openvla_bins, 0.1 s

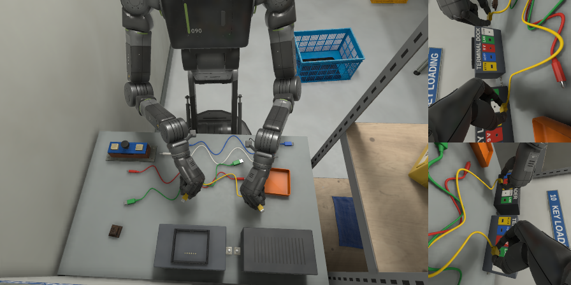R -89 173 833, -30 87 39, 85 43 -31, 5, tips 14 32 124, 16 58 126, 7 45 63, -11 43 56, -22 42 51. L 148 208 834, 38 85 38, 83 -49 27, 4, tips 13 -33 125, 16 -60 125, 7 -45 63, -10 -43 56, -22 -42 51. Base. Camera 901, -3 -46 -89

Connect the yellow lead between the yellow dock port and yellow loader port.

139 130 127 128 123 119 0 128 128 128 128 128 128 128 128 128 128 128 128 128 128 128 132 126 125 128 134 140 0 128 128 128 128 128 128 128 128 128 128 128 128 128 128 128 128 128 128
